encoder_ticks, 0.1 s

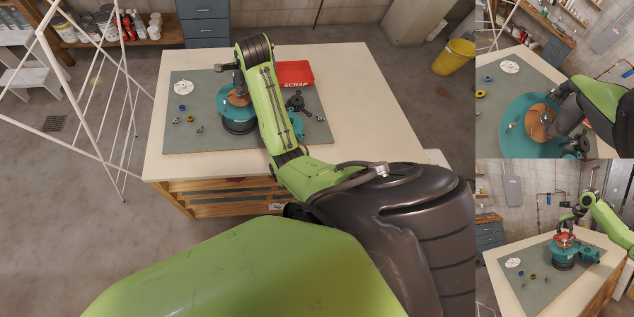R joints 28 11 106 -97 16, 586 -245 206, 3 -1 -100, 95 -30 3, 51, tips 15 14 124, 24 80 125, 6 80 126, -10 40 66. Torso joints 820. Base. Head -24 63. Camera 108 -26 695, 41 -18 -89, -40 -92 0
2365,2174,3257,946,2226,51,15,14,124,24,80,125,6,80,126,-10,40,66,820,0,0,2048,1778,2766

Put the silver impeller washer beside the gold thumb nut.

2341,2173,3241,989,2227,43,15,18,124,24,75,125,6,74,125,-10,40,66,820,0,0,2048,1778,2766
